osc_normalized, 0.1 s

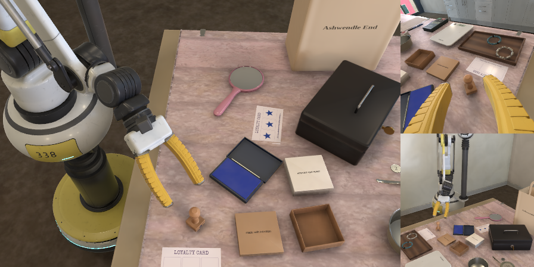R 448 371 91, 69 41 -59, 51 -86 0, 63. Camera 789 372 739, -60 7 -79, 14 99 -2

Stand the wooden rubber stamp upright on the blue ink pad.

[0.007, 0.004, -0.006, 0.000, 0.000, 0.000, -0.13]
